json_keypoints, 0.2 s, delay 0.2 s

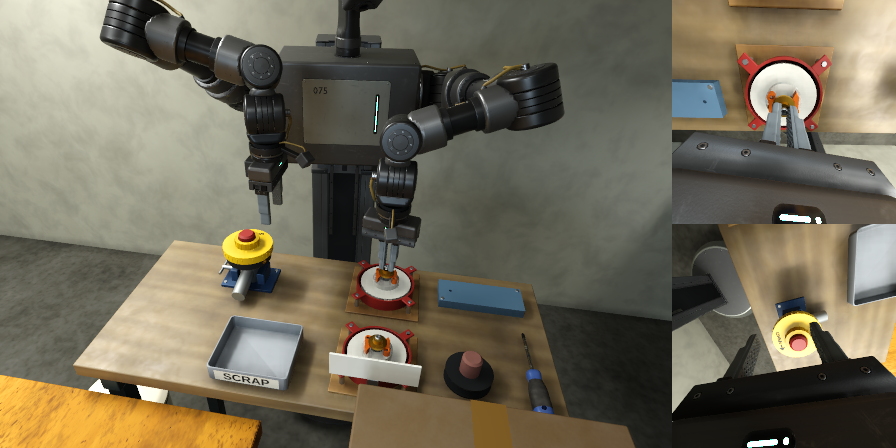R 420 -147 1052, 0 0 -100, 99 -16 0, 70. L 460 103 947, 0 0 -100, -33 -94 0, 10. Base. Camera 1214 10 1552, -83 -2 -56, -4 100 2
{"right": {"points": [419.5, -147.4, 1171.6, 375.3, -140.5, 1051.6, 463.7, -154.5, 1051.7]}, "left": {"points": [459.6, 103.6, 1067.1, 455.0, 89.2, 947.1, 464.9, 117.1, 947.0]}, "base": [0.0, 0.0, 0.000]}

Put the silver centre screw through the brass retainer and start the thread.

{"right": {"points": [419.9, -147.2, 1171.5, 375.7, -140.4, 1051.5, 464.1, -154.3, 1051.5]}, "left": {"points": [460.0, 103.7, 1065.9, 454.4, 95.0, 945.9, 466.0, 111.3, 945.9]}}
